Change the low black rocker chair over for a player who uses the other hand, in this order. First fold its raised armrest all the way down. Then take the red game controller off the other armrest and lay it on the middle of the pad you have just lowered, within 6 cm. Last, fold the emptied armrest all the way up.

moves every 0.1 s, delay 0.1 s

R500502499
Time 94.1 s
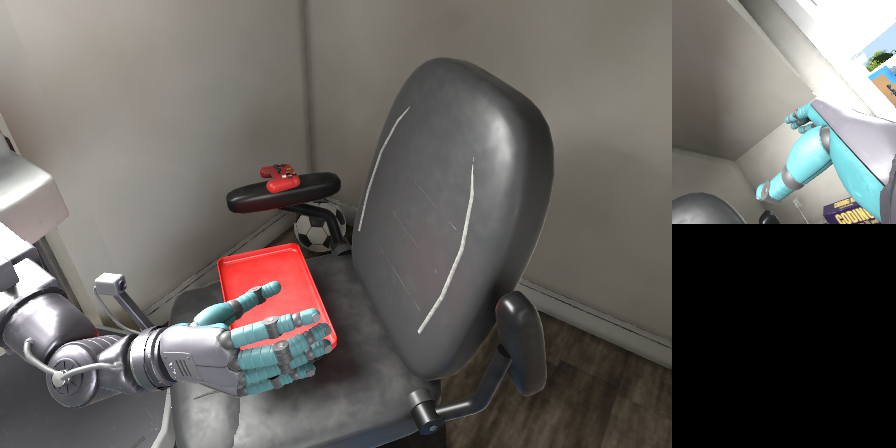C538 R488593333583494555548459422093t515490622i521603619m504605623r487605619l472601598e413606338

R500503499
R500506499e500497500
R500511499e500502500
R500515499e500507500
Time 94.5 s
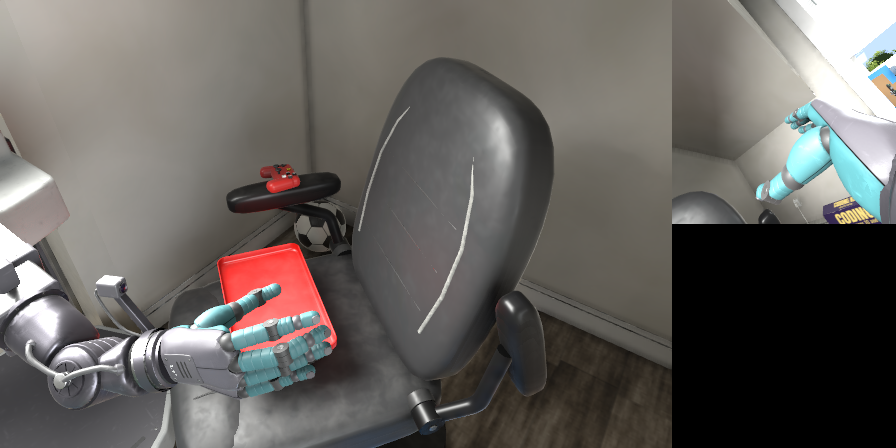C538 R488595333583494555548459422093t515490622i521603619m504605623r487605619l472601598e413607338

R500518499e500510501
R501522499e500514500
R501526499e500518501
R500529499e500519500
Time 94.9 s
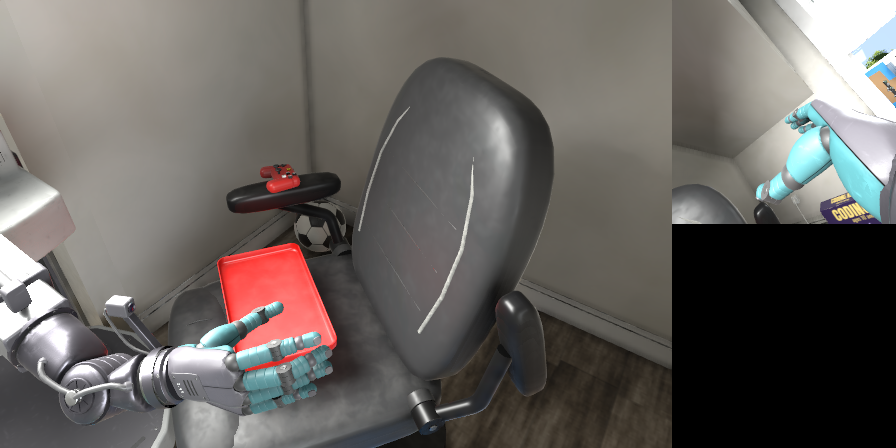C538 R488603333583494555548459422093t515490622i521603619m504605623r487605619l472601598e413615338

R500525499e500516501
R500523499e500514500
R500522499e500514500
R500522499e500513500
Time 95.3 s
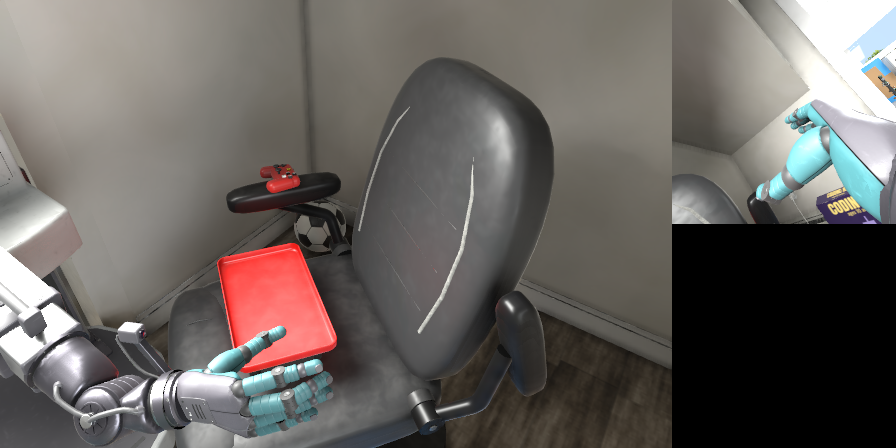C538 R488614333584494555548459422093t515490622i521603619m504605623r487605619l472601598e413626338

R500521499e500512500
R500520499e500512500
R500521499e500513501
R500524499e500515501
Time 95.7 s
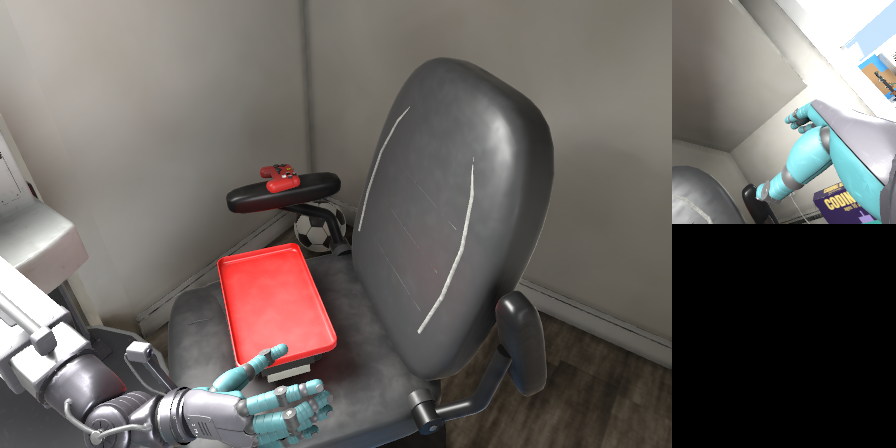C538 R488623333583494555548459422093t515490622i521603619m504605623r487605619l472601598e413635338

R500520499e500511500
R500519500e500510501
R500519500e500510501
R501518499e500510500
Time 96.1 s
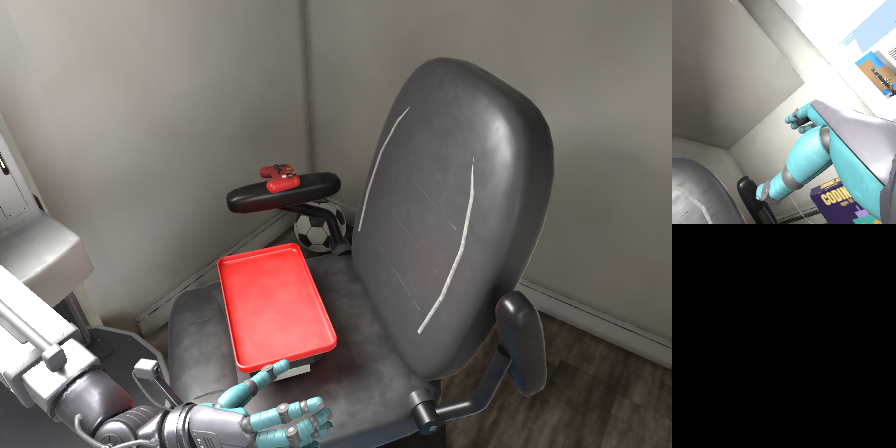C538 R488632333584494555548459422093t515490622i521603619m504605623r487605619l472601598e413644338

R501517499e500509500
R500517499e499509500
R500518499e499510500
R500518499e500510501
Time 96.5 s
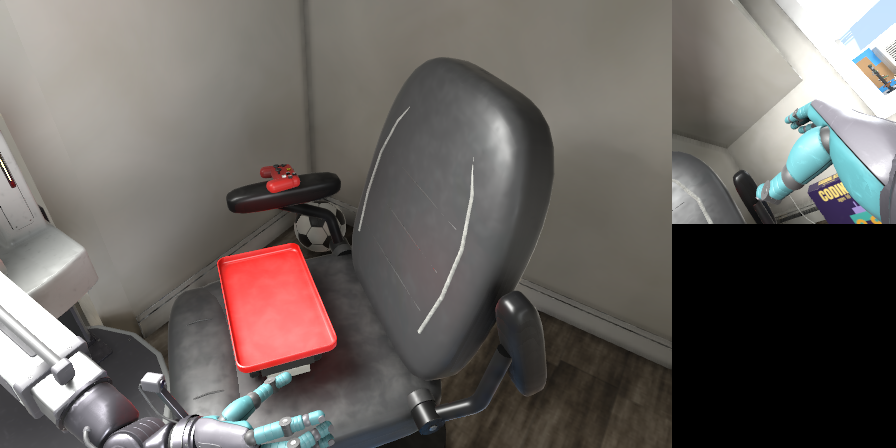C538 R488639333583494555548459422093t515490622i521603619m504605623r487605619l472601598e413651338

R500520500e499512501
R500522500e500513501
R500521499e500513500
R500522499e500513500
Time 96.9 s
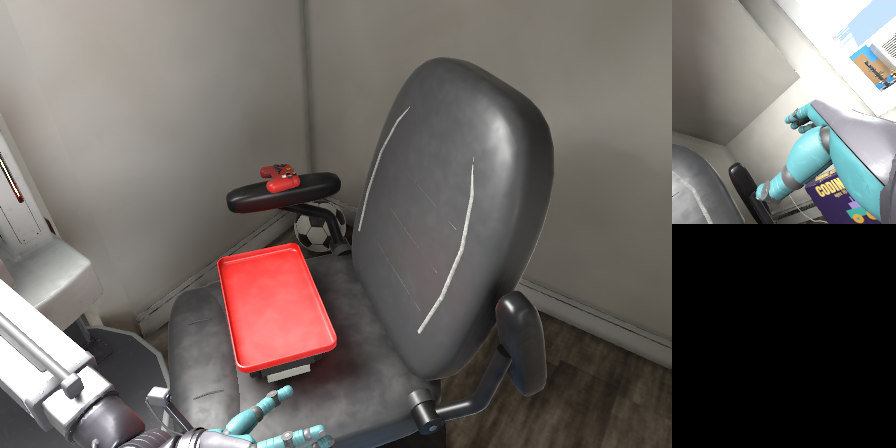C538 R488647333583494555548459422093t515490622i521603619m504605623r487605619l472601598e413659338

R500520499e500512500
R500519499e500511500
R500517499e500510500
R500513499e500505501
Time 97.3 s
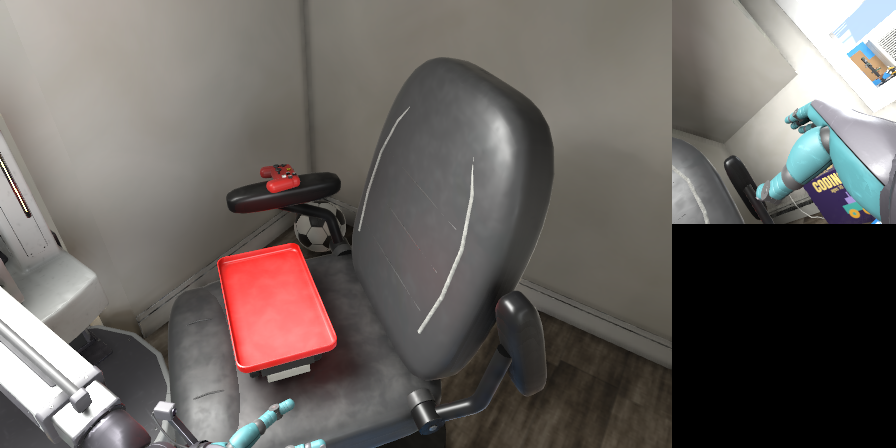C538 R488656333583494555548459422093t515490622i521603619m504605623r487605619l472601598e413668338

R500508499e500500501
R500505500
hold
hold
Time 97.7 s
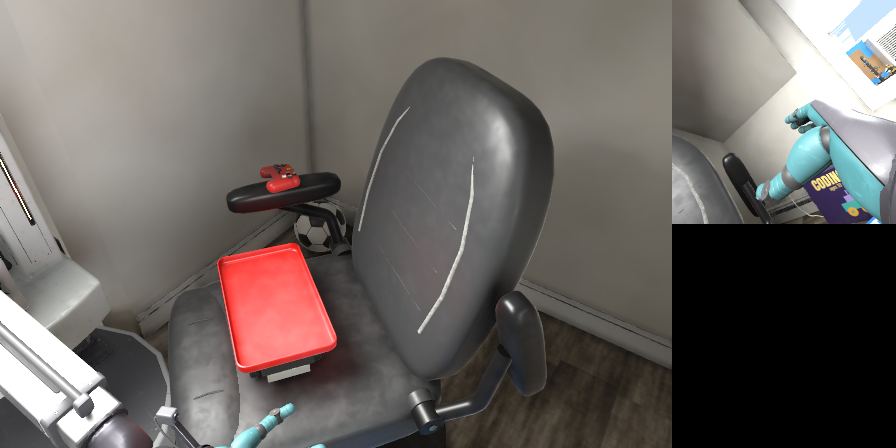C538 R488658333583494555548459422093t515490622i521603619m504605623r487605619l472601598e413671338

hold
R509502502498502501500t500502500i500498501m500498500r500498500l500499501
R518501505495504502500t500503500i500499500r500495500l500497502
R527500510492506504500t500511502i500495502m500497501
R536499512490509505500t500501500i500499500m500499500r500499500l500499500
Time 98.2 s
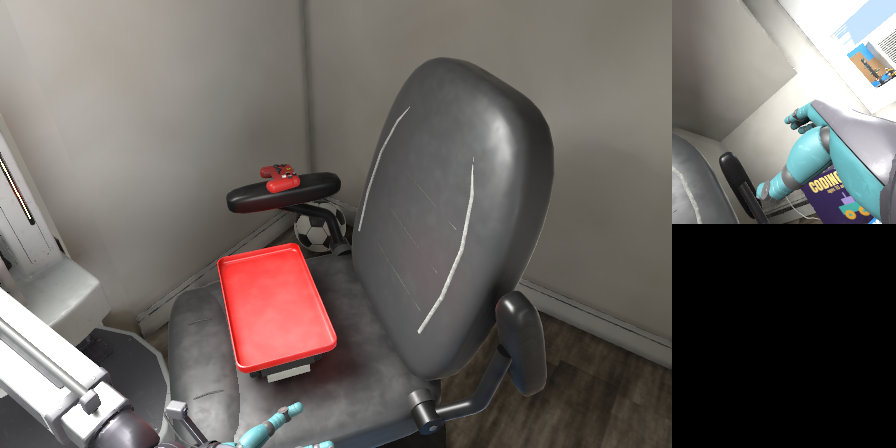C538 R492658334585498552547457423093t515492622i521602619m504604623r488603620l472600599e416671339

R544498515487510506500t500501500i500499500r500499500l500499500
R551497517485511507500t500514501i500493502m500496500
R554496518484511508500t500499499i500499500m500499500r500499500
R553495518485509509500t500500499i500502500m500499500
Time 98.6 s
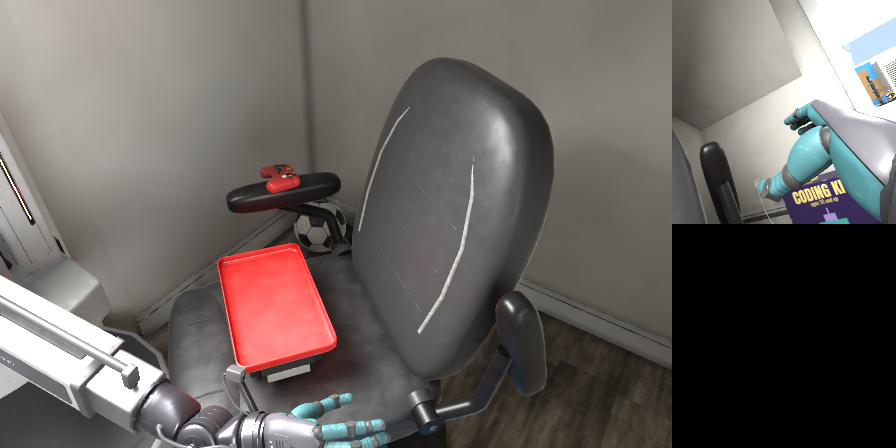C538 R511657340591515539540446426087t515498623i521599620m504602623r488600620l472598600e432666348

R553494517485508510500t500492498i500503499
R554492515484507512500m500499500
R554490514484503514500
R551489512486501515500t500499500
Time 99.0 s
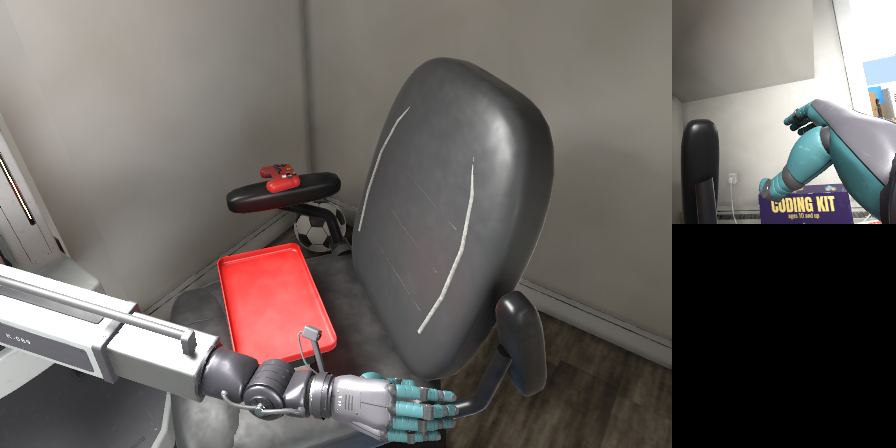C538 R535655347590537522542436435089t515496622i521599620m504601623r488600620l472598600e454657357

R536492506490500511500
R520495504494498506500
R512496502496497504500
R512497502496496505500
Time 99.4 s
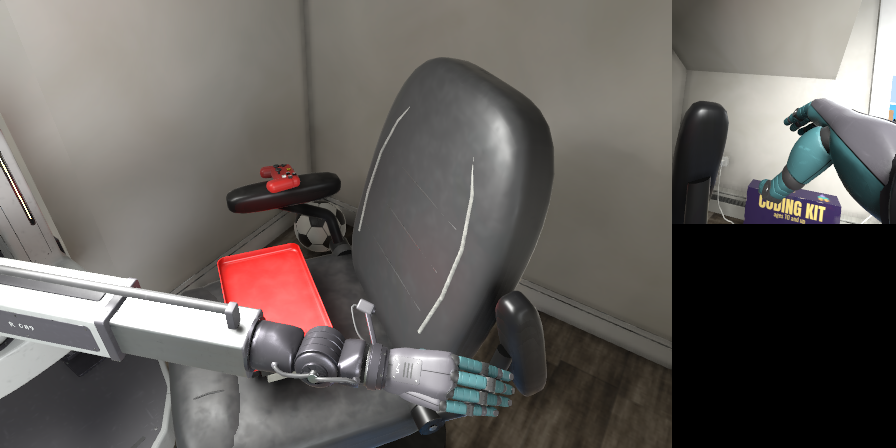C538 R551652351583554515552434446089t515495622i521599620m504600623r488600620l472598600e470647360

R513498501496495505500
R512497501496496504500
R512497501496497504500
R515498501496497505500
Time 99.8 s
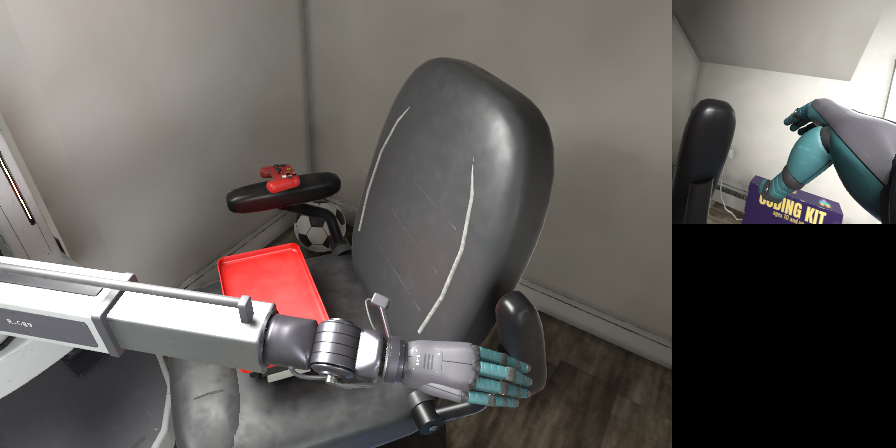C538 R557651353578561516560435453089t515495622i521599620m504600623r488600620l472598600e476642359

R526496505492492508500
R535493511488486511500
R533493517486484511500
R527495522486483510500
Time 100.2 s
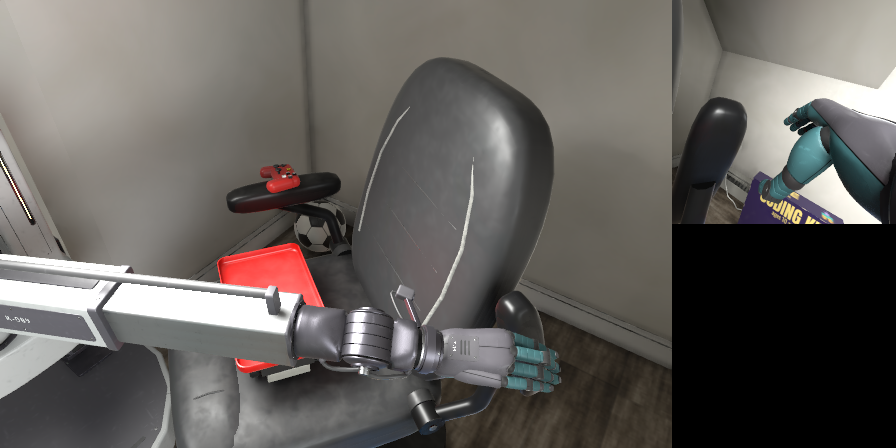C538 R567649356567572517573439470089t515495622i521599620m504600623r488600620l472598600e488634356

R519497528488484507500
R511500530490487505500
R504501525493491503500
R501501517495494501500
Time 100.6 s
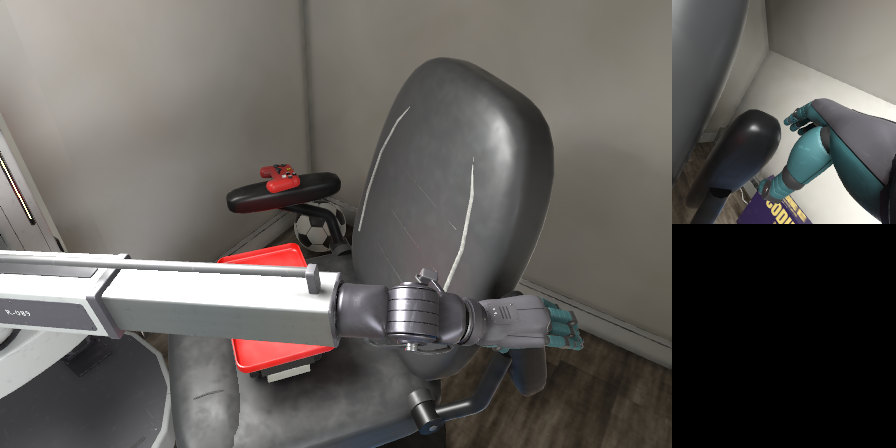C538 R576648368554582516584445500089t515495622i521599620m504600623r488600620l472598600e501626359

R500501508498497500500
R500501502
hold
hold
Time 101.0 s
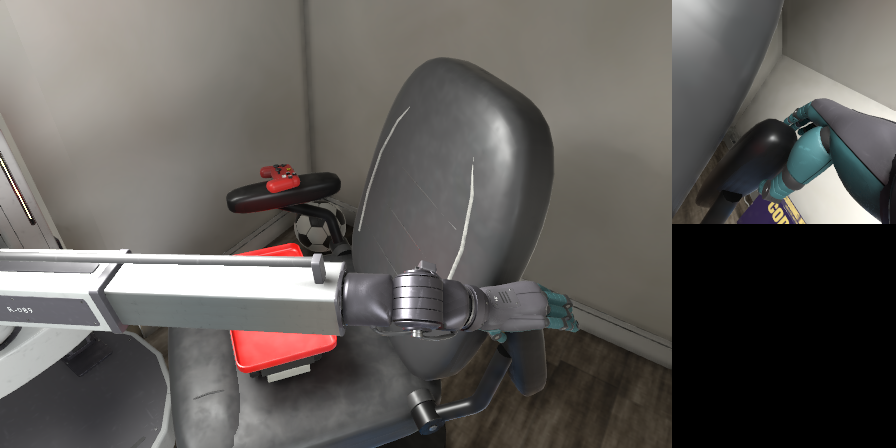C538 R576648373553584515584446507089t515495622i521599620m504600623r488600620l472598600e502625362

hold
hold
R500502498
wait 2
R499501499499499500500t500501500i500503499m500501500l500503499
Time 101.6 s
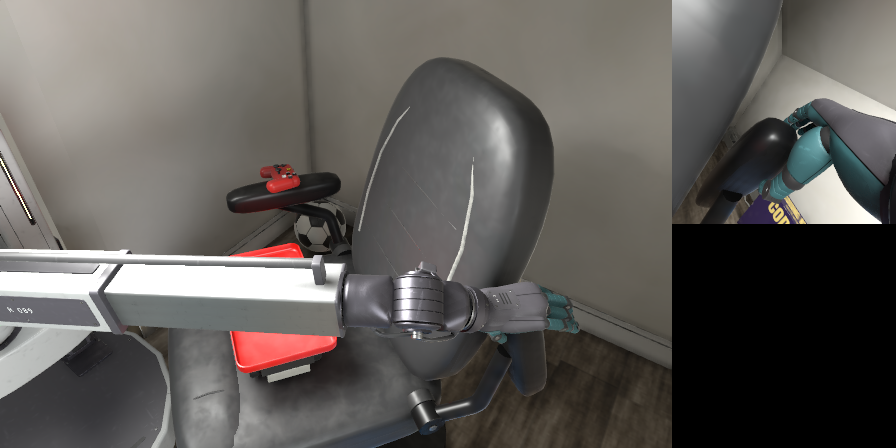C538 R576648373553584516584446507089t515495622i521599620m504600623r488600620l472598600e502626362

R497500501498497501500t500505500i500501500m500497500r500497500l500501500
R495500504497496502500t500508500i500497501m500493500r500493500l500498501
R493503508495494504500t500510500i500493502m500490500r500490500l500494503
R491506510493492505500t500511500i500491502m500489499r500489500l500493503
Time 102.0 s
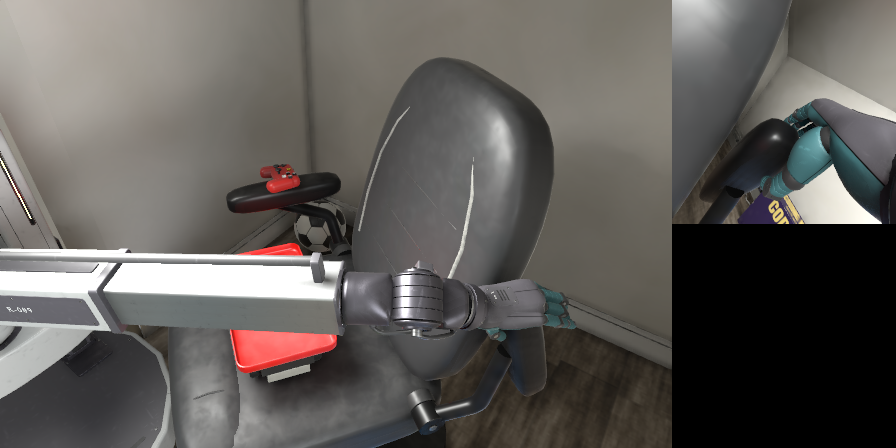C538 R575648374550585515585448513081t515501622i521599621m504595623r488595620l472598600e502625362

R492507509493493504500t500510500i500491502m500489500r500489500
R495506507495495503500t500508500i500492501m500489500r500489500l501495502
R498504504498497502500t500506500i500491501m500489500r500489500l501496502
Rt500505500i500490500m500489500r500489500l500496502
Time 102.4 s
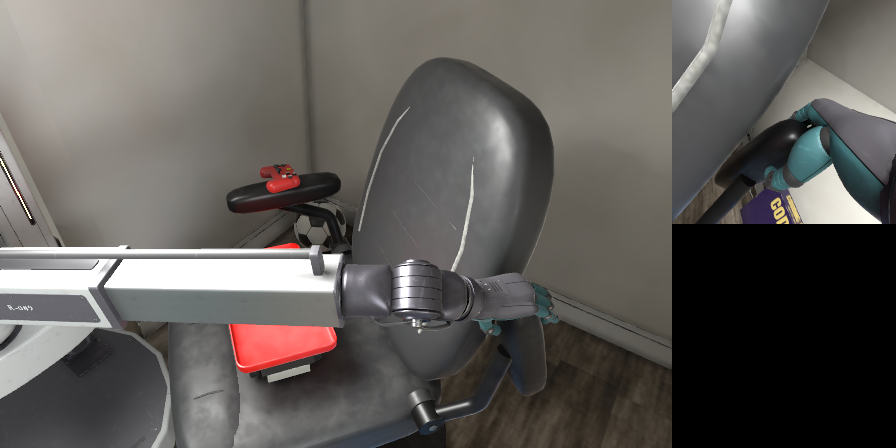C538 R572650378544589511585455525058t515512622i521588623m504582623r488582620l472591603e502623364

Rt500504500i500489500m500501500r500501500l500494502
Rt500505500i500501500l500492502
Rt500505500l500490502
Rt500506500i500503500l500491502
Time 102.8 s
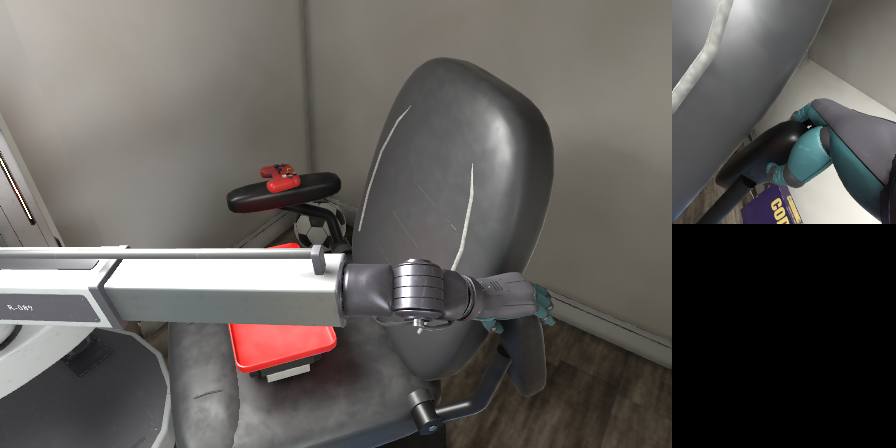C538 R572650378544589511585455526049t515518622i521583623m504582623r487581620l472583606e502623364

Rt500500499i500495500m500497499r500499499l500497501
Rt502515496i499485500m500492499r500497499
Rt503529490i499477498m500488498r500495499
Rt504534487i499477497m500488497r500494500
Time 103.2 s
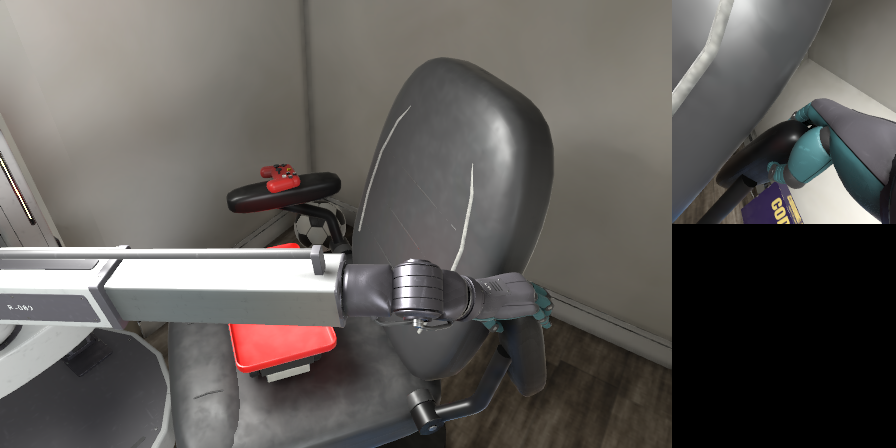C538 R572650379543589512585455526045t515520621i521580623m504580623r487580619l472578607e502623364

R498501498t504535486i500477496m501488497l500499500
R491499496501500496500t504536485i500477496m501487497r501494500l500497500
R482496493503500492500t504535486m501486497
R474494491504500487500i499476496
R468494490505499484500
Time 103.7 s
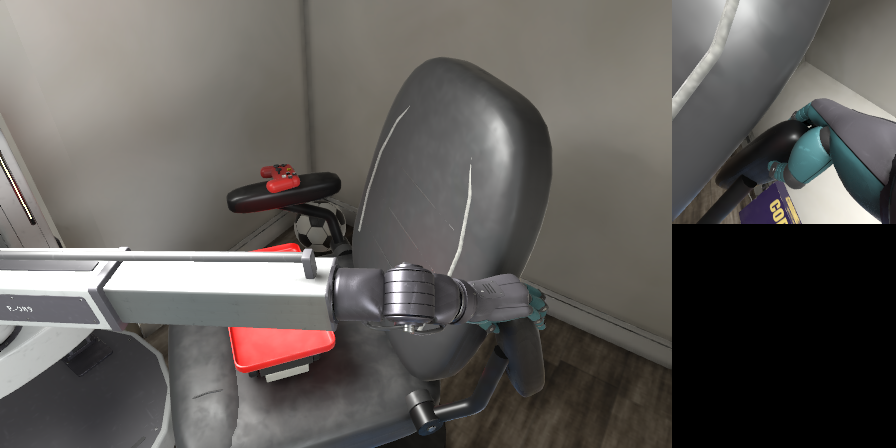C538 R568650377548587513583451525044t515521621i521580623m504579623r488580620l472576607e498624362

R464495489506499482500
R461497488507500481500
R457500486507500481500
R454503485507499481500
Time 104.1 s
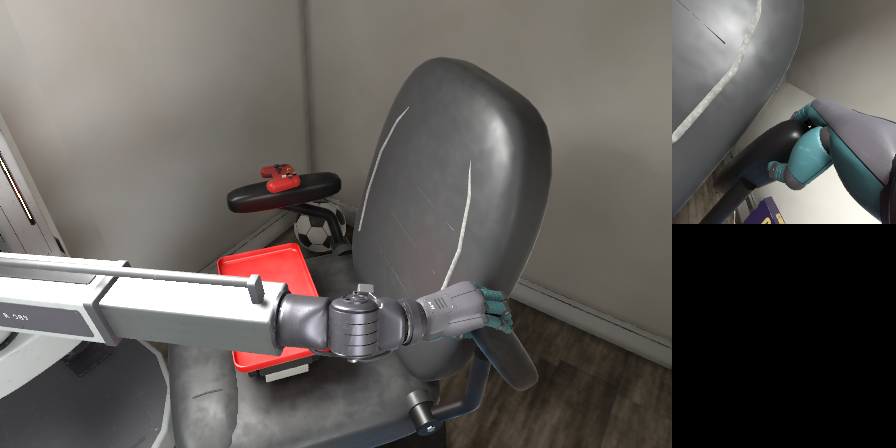C538 R554646372566573519570431521044t515520621i520580623m504579623r488579620l472575607e478633357

R452507485507499480500
R452510485507499480500
R453514485506499481500
R453517485506499481500
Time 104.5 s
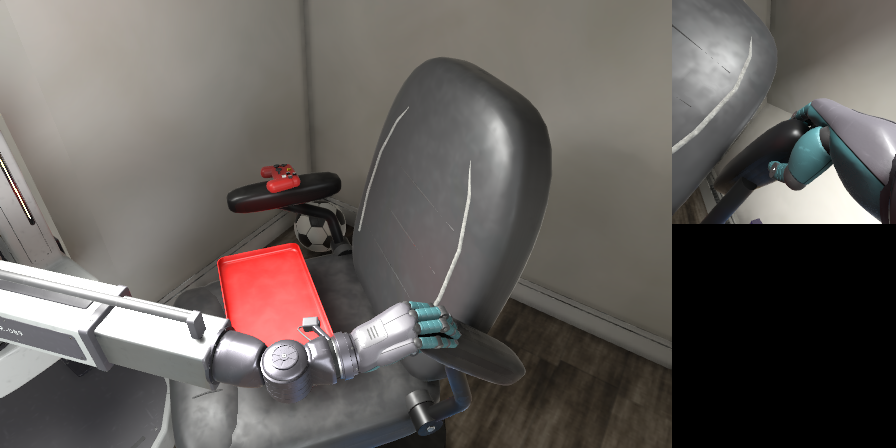C538 R534646366582552524550414514044t515521621i520580623m504579623r488579620l472575607e456646352

R454521485506499483500
R455524485506499486500
R456528485505498486500
R458532486505498486500
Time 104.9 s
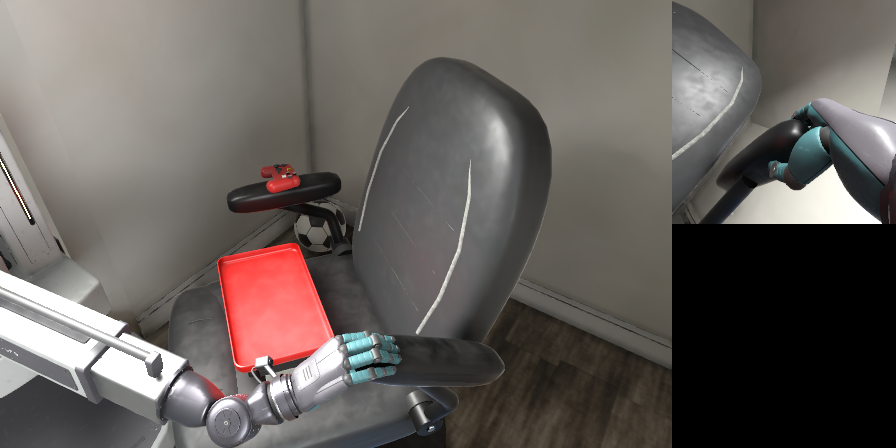C538 R513653359591530528529405507043t515521621i520580623m504579623r488579620l472575607e437663347

R461535487506498486500
R464537487506497486500
R470536489504497488500
R476532492503498491500
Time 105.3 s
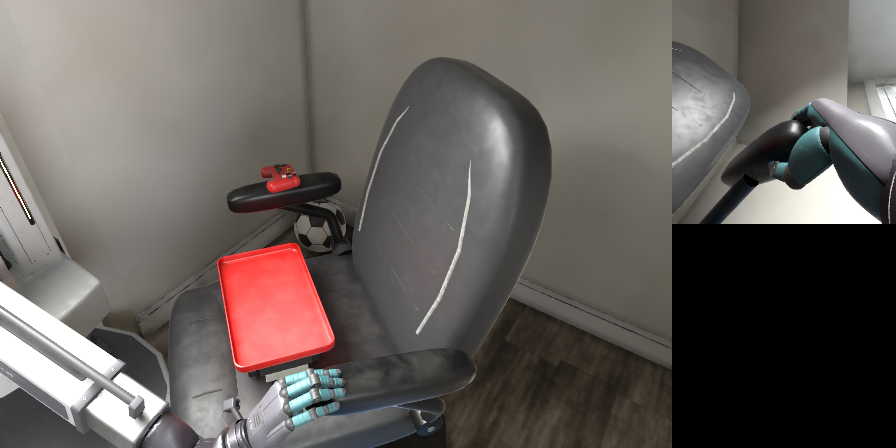C538 R495665352595505531506400499043t515521621i520579623m504579623r488579620l472575607e426684343

R483526494503498493500
R490519496502498496500
R496512498501499499500
hold
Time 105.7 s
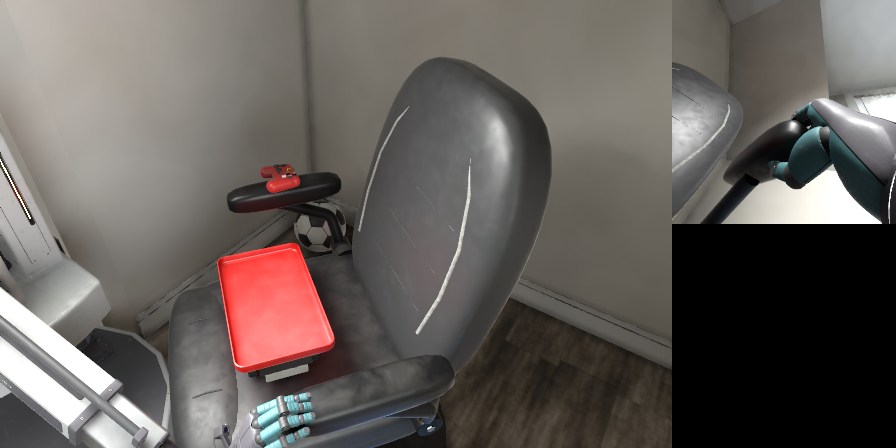C538 R487674350594491532492400495043t515522621i520581623m504580623r488580620l472575607e423698341

Rt504531487i500474496m500483496r499493499
hold
Rt503524491i500480498m500487497r500495499l501499500
R500505499t501509498i500493500m500496499r501498500l500500501
R500504499t500499500i499500500m501500500r501500500
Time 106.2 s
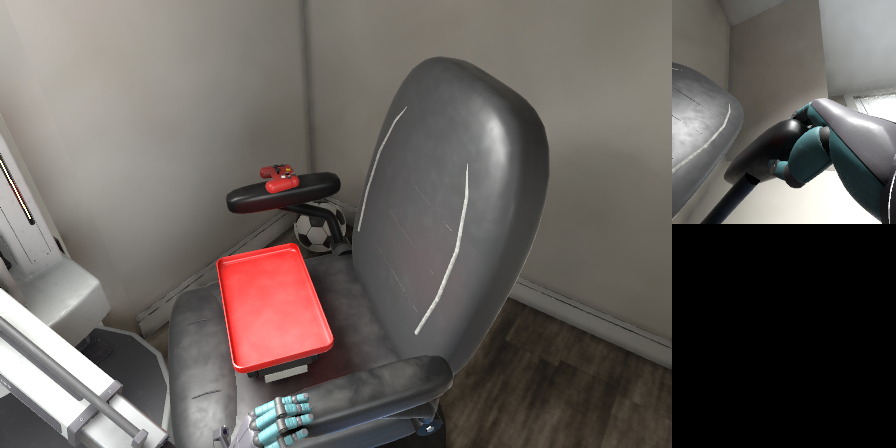C538 R486675350594491532492400495043t515523621i521582623m504582623r487581619l472575607e423698341

R501502499i499500500m501500500r500501500l500501500
R501501500t500499500i499500500m501500500l500502499
R500500500t500499500m500501500r500501500
R499499500t500497500i500502500m499503500r500503500l500504499
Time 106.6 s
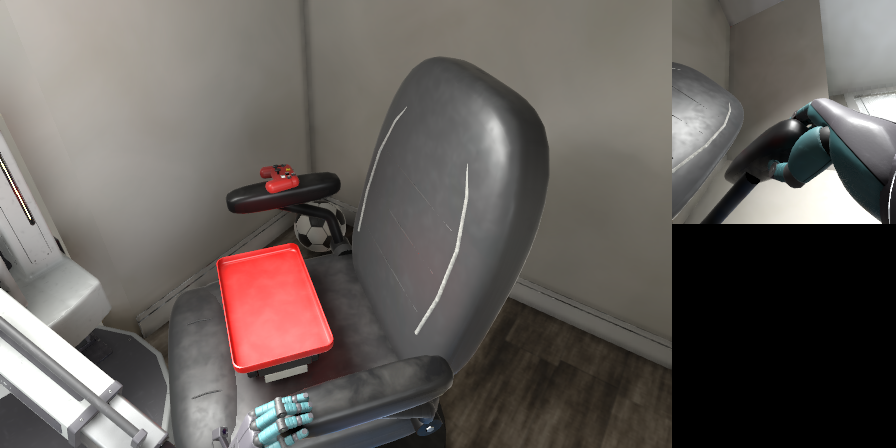C538 R486675350594492532493400495048t515521622i520584623m505583623r488583619l472577607e422698341

R493498504499498501500t500492500i501505500m499506500r500506500l500507499
R486497510497497502500t500485500i501507500m500508500r500509500l500510497
R480495520495495502500t500485500i501508499m500510500r500510500l500511497
R478492529494493503500t500488500i500509498m500511500r500508500l500510496
